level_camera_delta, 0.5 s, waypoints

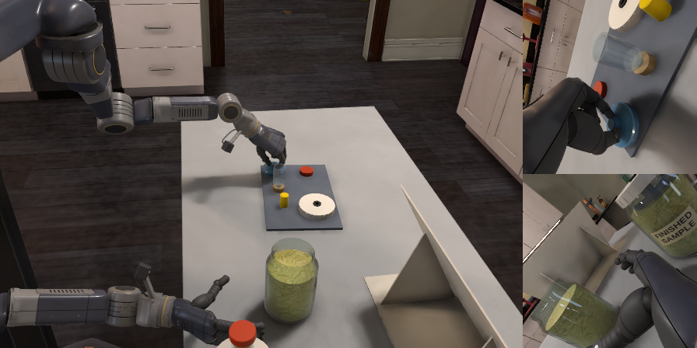R -18 767 671, 86 3 50, 50 0 -86, 96, tips 15 -24 116, 21 118 117, 4 118 118, -13 119 114, -28 115 94. L 54 821 1255, 13 92 37, -94 0 34, 5, tips 15 -34 124, 15 -63 125, 6 -44 71, -10 -40 63, -21 -40 56. Base. Camera 856, 1 57 82, 100 -2 0

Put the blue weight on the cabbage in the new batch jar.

R500500500t500500500i500500500m500500500r500500500l500500500 L500488500500501500495t502489497i502511497m500500493r500499495l500499495 B500500500
